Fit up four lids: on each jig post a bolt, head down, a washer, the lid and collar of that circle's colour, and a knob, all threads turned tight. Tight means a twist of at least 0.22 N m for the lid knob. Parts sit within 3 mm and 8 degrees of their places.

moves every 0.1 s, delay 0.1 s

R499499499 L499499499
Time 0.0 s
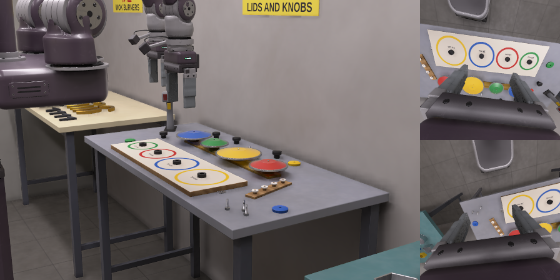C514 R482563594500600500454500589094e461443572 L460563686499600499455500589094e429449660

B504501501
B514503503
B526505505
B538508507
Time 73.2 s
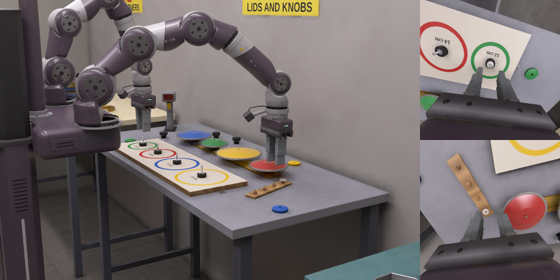C514 R550616639499600500451499587033e493519631 L439613742499600500443499582033e412493726

R505510499500500499500
R501505500
R500502500
hold
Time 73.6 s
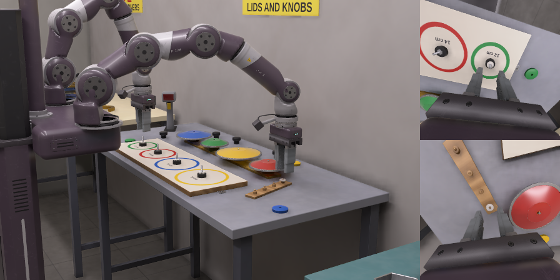C514 R554621638500600500451500587033e496525631 L439613742499600500443499582033e412493726

hold
hold
R498505501
R498512501
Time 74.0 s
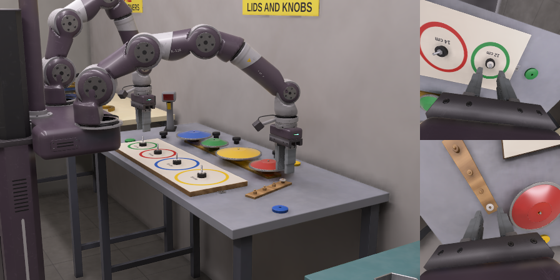C514 R555621638500600500451500587033e496526631 L439613742499600500443499582033e412493726

R499513501500499500500
R499512500
R499508500
R499503500
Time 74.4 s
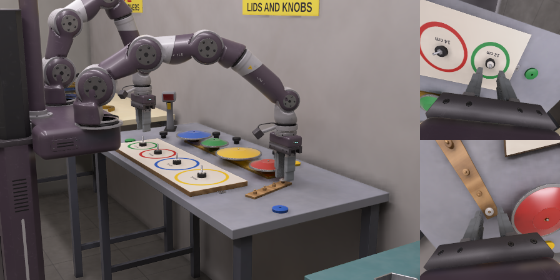C514 R554627638500600500450500586033e498529631 L439613742499600500443499582033e412493726

hold
hold
R499499500500500499480
hold
hold
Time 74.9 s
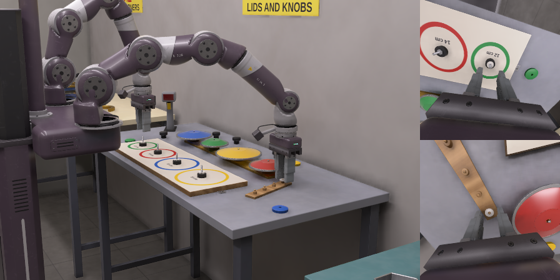C514 R555628638500600500450500586024e498530631 L439613742499600500443499582033e412493726

hold
R498496500
R498489500500500500495
R496480502 L498499501
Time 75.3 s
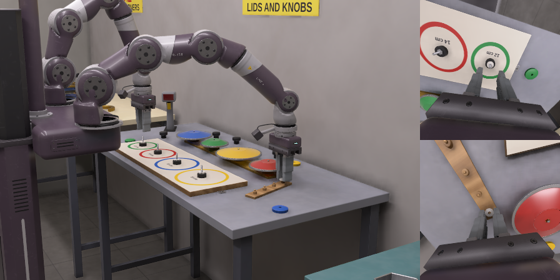C514 R554627638500600500450500586018e498529631 L439613742499600500443499582033e412493726

R492470506
R481469514500499500500 L496499503
R468475524 L495500505
R460484531500498501500 L494500507
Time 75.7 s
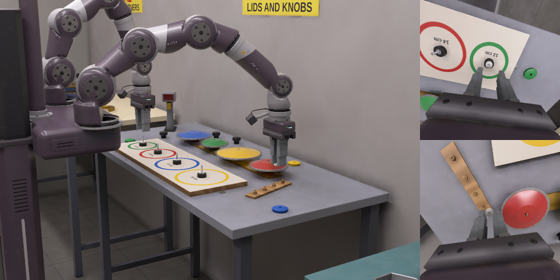C514 R549615643501600500449501586018e493519633 L438613743499600500443499582033e412493726

R456493534500497501500 L494499507
R456498535 L494499507
R456500534500498501500 L494499507
R455500534500498501500 L494500507
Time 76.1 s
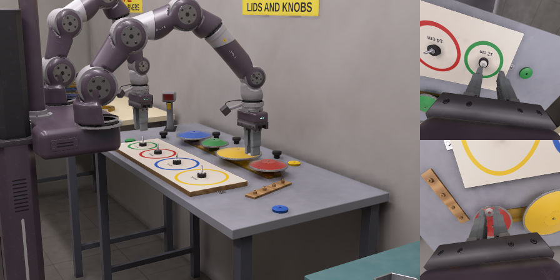C514 R530613657501600499447501585018e482508640 L436613746499600500443500582033e410493728

R454499535501498501500 L494500507
R455499535501497501500 L493499507
R455500534 L493499507
R455500534500498501500 L494499507
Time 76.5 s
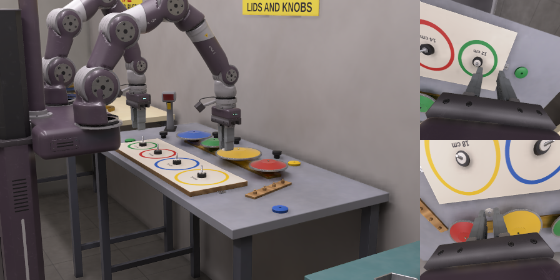C514 R511613672501600500443501582018e472502649 L434613749499600500443500582033e409493730

R455499535501498500500 L494499507
R456500535501498501500 L494499506
R455500534501497501500 L494499506
R455499534 L495499507
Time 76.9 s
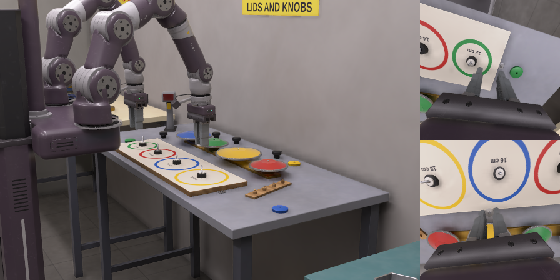C514 R491613687501600499441501581018e462499657 L431613752499600500443500582033e408493731

R455499535501498501500 L495499507
R455500535500498501500 L494500507
R456500534501498501500 L494500506
R457502533501498501500 L494499506
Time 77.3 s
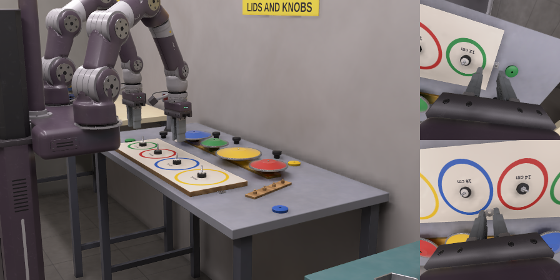C514 R472613702501600499439501579018e451499665 L429613756499600500443500582033e406493733

R460504531501498501500 L495498506
R469506524501498501500 L497499504
R482507513 L498499502
R492506506 L499499500
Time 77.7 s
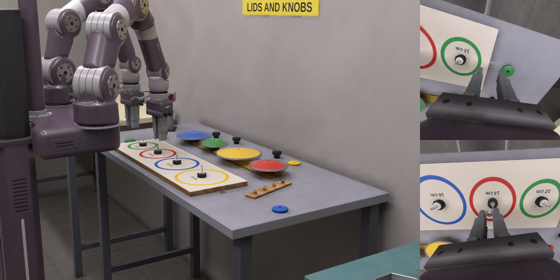C514 R456615713501600499436501577018e442502673 L427613758500600500443500582033e405493735

R497504501
hold
hold
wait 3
R500500499 L501499498
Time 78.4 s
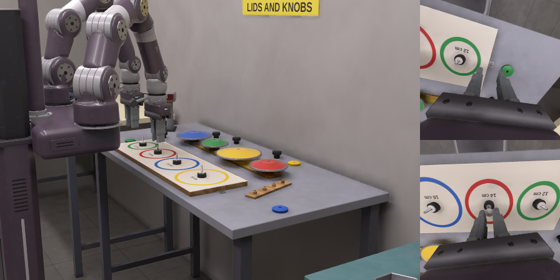C514 R455617714500600500436500577018e442503675 L427613758499600500443500582033e405493735

hold
R500499498
hold
R500499499
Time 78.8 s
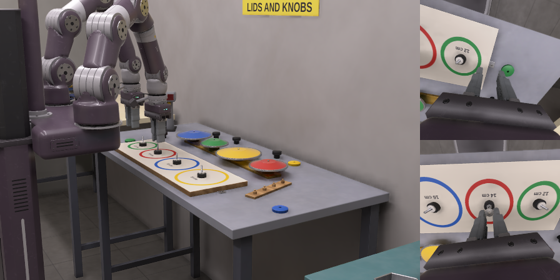C514 R455617714500600500436500577018e442503675 L427613758499600500443500582033e405493735

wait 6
R500501499500499500500
R500503499
R501504499
R500504499
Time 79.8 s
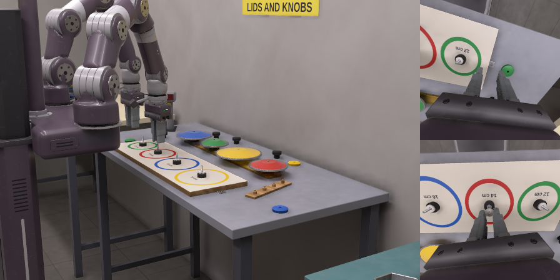C514 R456618714500600500436500577018e442504675 L427613758499600500443500582033e405493735

R500504499
R500504499
R500504499
R499504499
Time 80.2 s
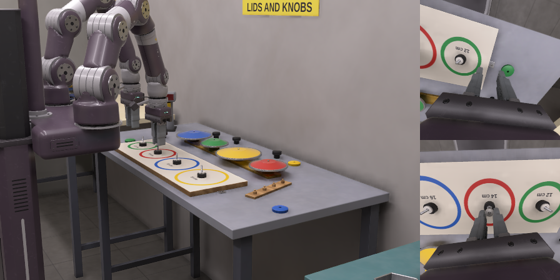C514 R456620714500600500436500577018e443505676 L427613758499600500443500582033e405493735

R499504499
R500504498
R500504498
R500504499
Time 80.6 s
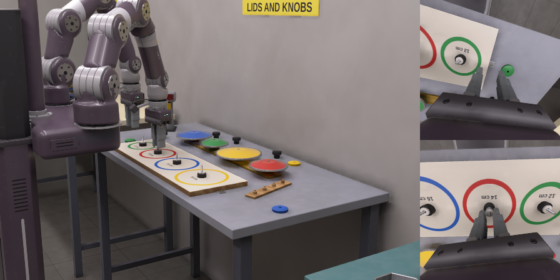C514 R456622714500600500436500577018e443506677 L427613758499600500443500582033e405493735

R500504500
R500504499
hold
hold
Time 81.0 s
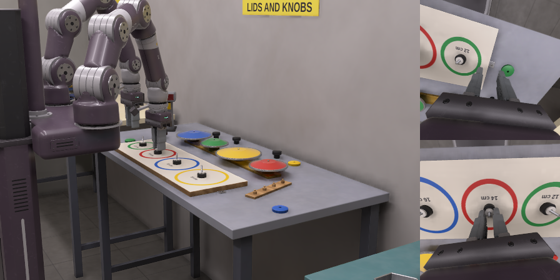C514 R456624714500600500436500577018e443508678 L427613758499600500443500582033e405493735

hold
R499499499500499500515
hold
hold
hold
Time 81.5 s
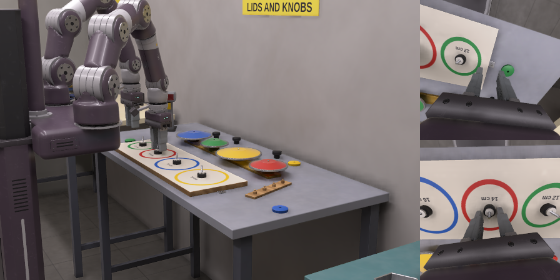C514 R456624714500600500435500576033e443508678 L427613758499600500443500582033e405493735

R500497499
R500493499
R500488499
R500483499
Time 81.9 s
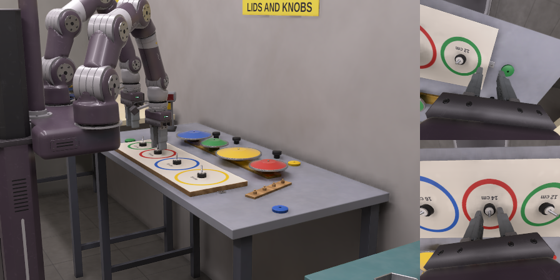C514 R456622714500600500435500576033e443507677 L427613758499600500443500582033e405493735

R503481498500499500532 L502498499500502500532
R509481496500495500500 L508498499500507500500
R516484496500490500500 L514499500500512500500
R522490495500487500500 L519500500500516500500
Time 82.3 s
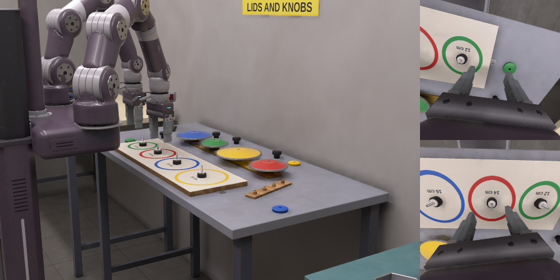C514 R459614713500600500431500572065e443502674 L430612758499600500449500586065e406494735

R524496495500485499500 L522499500500518500500
R524499496500484499500 L523498499500518499500
R524499497500484500500 L524499498500518499500
R523499497500485500500 L524499498500518500500
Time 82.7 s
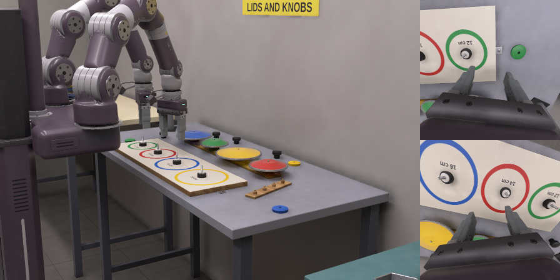C514 R469613712500600500416500554065e448502672 L440612759500600500474500597065e411496735

R523499497500485499500 L524499498500518500500
R523499498500484499500 L524499496500518499500
R522499499500484499500 L524499495500518499500
R521499500500485499500 L525499495500518500500
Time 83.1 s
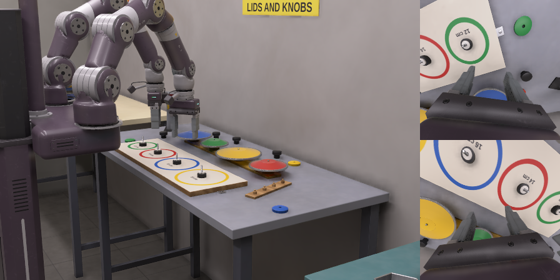C514 R480613712500600500405500532065e454504671 L451613758499600500502500600065e416499734

R521499501500485500500 L526499495500518500500
R521499501500485500500 L527499494500518499500
R520499502500485499500 L526499493500518499500
R519499503500484499500 L526499493500518499500
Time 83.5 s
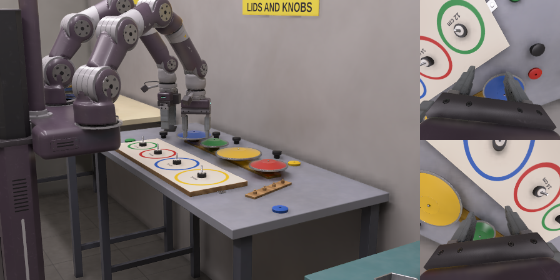C514 R489613713500600500400500509065e459507671 L462613756499600500530501595065e423502733

R520499503500484500500 L527499492500518499500
R519499504500485500500 L528499491500518500500
R518499505500485499500 L528499490500518500500
R518499506500485499500 L528499490500518499500
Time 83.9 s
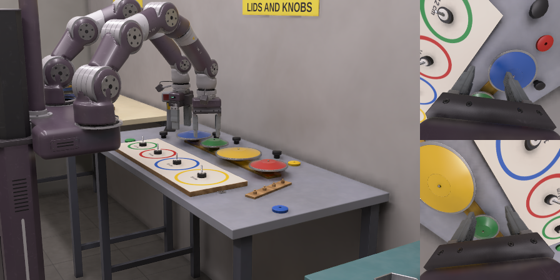C514 R498613715500600500401500485065e464511672 L475613753499600499556501583065e429507731

R518499506500485499500 L528499490500518499500
R518499506500484499500 L529499489500518499500
R516501507500485500500 L528501488500517499500
R514505508500486500500 L527504488500516499500
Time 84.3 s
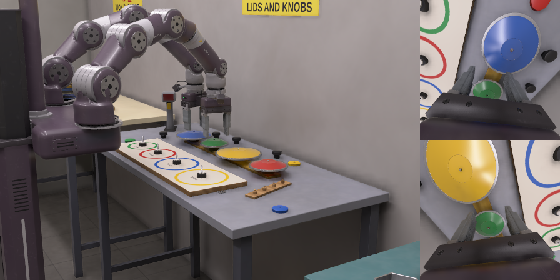C514 R506613718500600500408500462065e468515674 L488613748499600499576501564065e436512728

R511508506500489500500 L522507491500513499500
R507508503501494499500 L512508495500508499500
R503507501501497499500 L505506497
R500504500 L501503498500501500500
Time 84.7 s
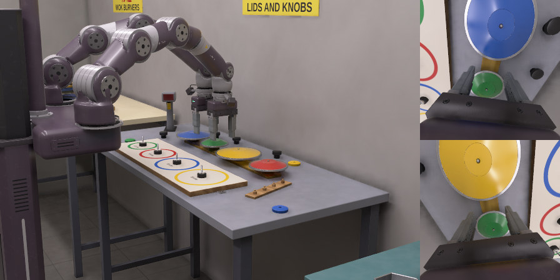C514 R511617720500600500414500449065e471521676 L496616745500600499586501551065e441519727

R499501500
hold
hold
hold
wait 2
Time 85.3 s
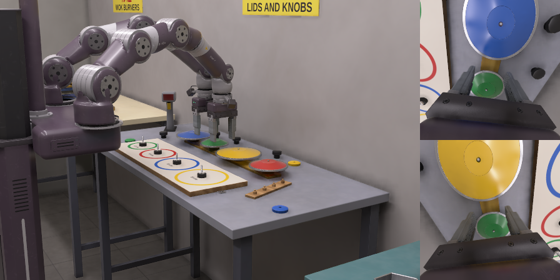C514 R511617721500600500414500449065e471523676 L496617745499600499586501551065e442520726

L499499500
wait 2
R500506499 L499507500
R500513500 L499514501
R500515500 L499515501
R499512499 L499511500
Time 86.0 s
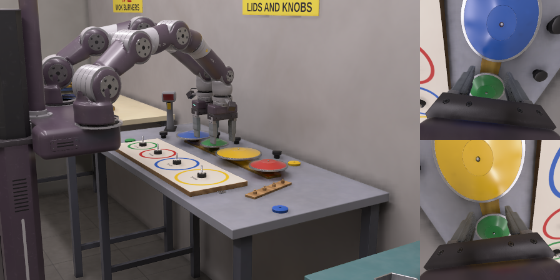C514 R511620721500600500414500449065e472525677 L496620745499600499586501551065e443523727

R499506499 L499506499
R499502500
R498500502 L500500497
R497499503 L501500496
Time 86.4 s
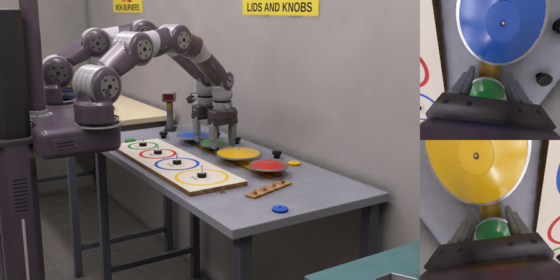C514 R511624721500600500414500449065e472527677 L496623745499600499586501551065e443525727

R497498503 L502500496
R497499503 L502499496
R497499503
R497497503 L501497496
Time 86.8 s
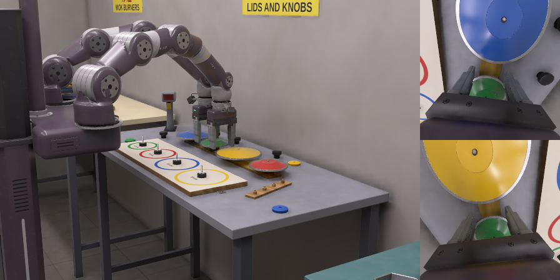C514 R510624722501600500414500449065e472527678 L497624745499600500586501551065e444525727

R497491503 L501491496
R495483504 L500483496
R486476505 L490477497
R474474506 L479475499
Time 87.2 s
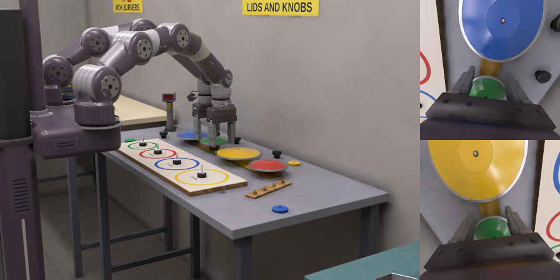C514 R510621722501600499414500449065e471525678 L496621745498600500586501551065e443523726

R460480508 L464481501
R448488510 L452489503
R442494511 L447495504
R441497511 L446497504
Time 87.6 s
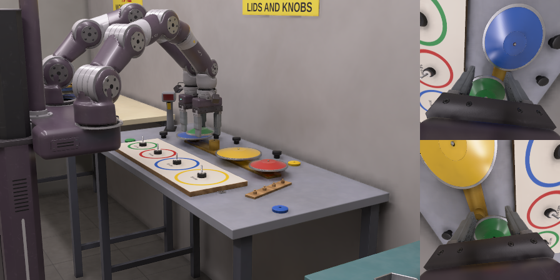C514 R495614723501600499414501449065e462515678 L481613746499600501586500551066e433509727

R442498511 L446498504
R442498511 L446499504
R442499511 L446500504
R443500510 L447501503
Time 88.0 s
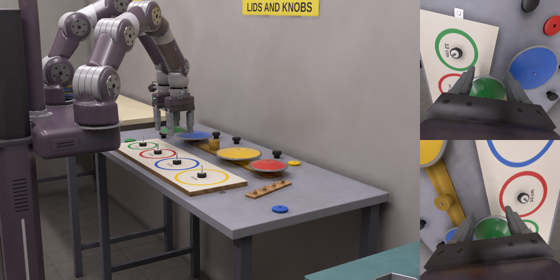C514 R471613726502600498414501449066e449509679 L457613749500600500586500551066e421500729

R446505510 L450505503
R451510510 L455510502
R467512508 L471512500
R483511506 L487511498
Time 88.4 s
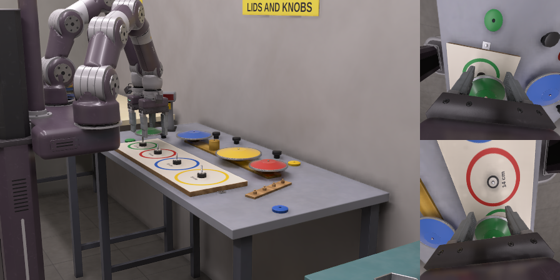C514 R449616729502600498414501449066e437509682 L435616752500600500586500551066e411496732

R493508504 L496507497
R496503504 L500503496
hold
R497498503
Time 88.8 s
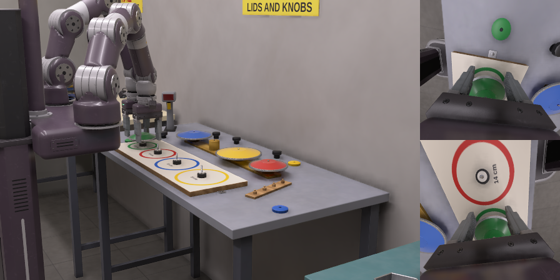C514 R445620730501600498414500449066e436511684 L432620753499600500586501551066e411498734

hold
hold
R498499504 L502501497499500499500
R498501504 L502503497
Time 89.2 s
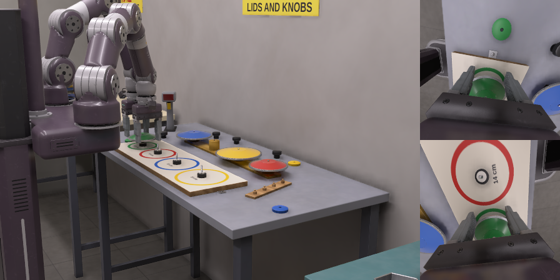C514 R445621729501600498414500449066e436511684 L431620753499600500586501551066e411498734

R498503504 L501505497
R498504504 L501505497
L501503496
hold
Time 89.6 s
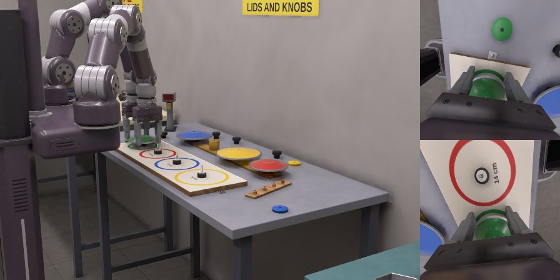C514 R445623730501600498414500449066e436513685 L431622753500600500586500551066e412500736

hold
R498502503 L501503496
R498506504 L502507496
R498506504 L502507497
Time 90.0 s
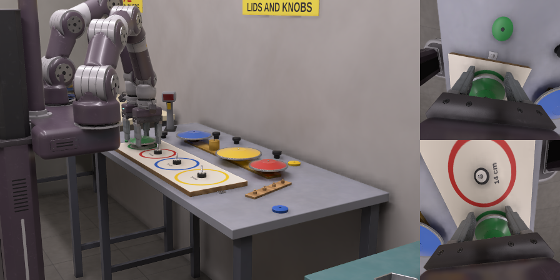C514 R445624730501600498414500449066e436513685 L431624753500600500586500551066e413500736

R498504504 L502506497
R497502503 L501503496
R498500503 L501501496
R498499502 L500500498
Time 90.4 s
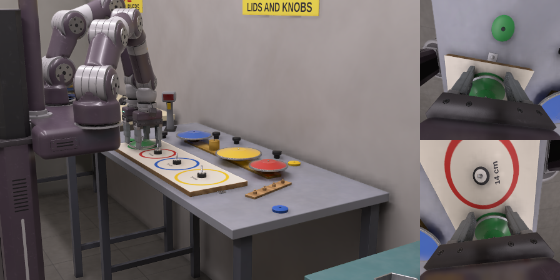C514 R445627730501600498414500449066e436515686 L432626753500600500586500551066e414503737

R500498500 L499499499
R501498498 L499499500
R501498496 L498498501
R500494497 L498493501
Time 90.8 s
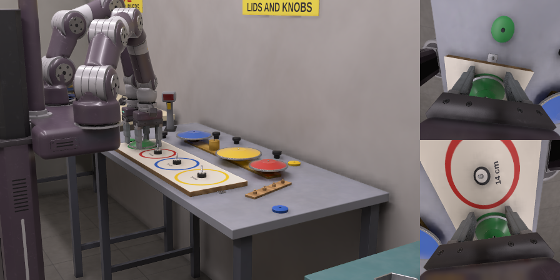C514 R445626730501600500414501449065e436515686 L431626753500600499586500551065e414503738

R500489498 L499488500
R500483498 L500483499
R500478498500500500510 L500478498500500500510
R500475499 L500476499
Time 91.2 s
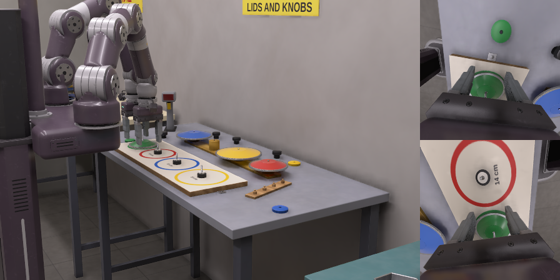C514 R445621729501600500414501449068e436512684 L431621754500600499586500551070e411500736

R499476499 L499477499
R499485499 L499486499
R500494499 L500495499
hold
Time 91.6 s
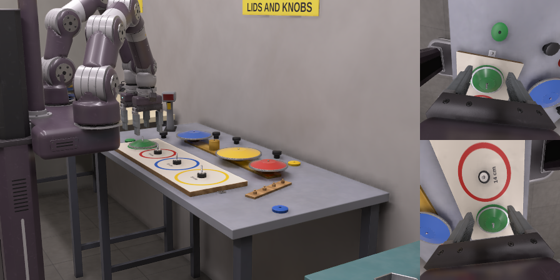C514 R445613729501600500414501449075e435506680 L431613754500600499586500551075e407494732

R500500499 L500499499
hold
hold
L500499498
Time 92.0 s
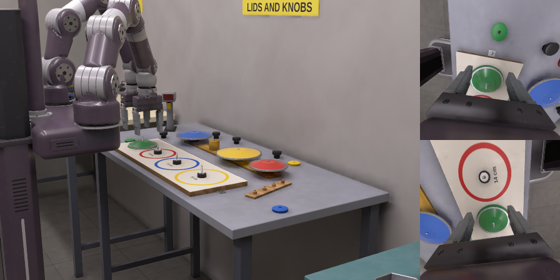C514 R445613729501600500414501449075e436506680 L431613754500600499586500551075e407494732

hold
hold
hold
B500497500
B502487500
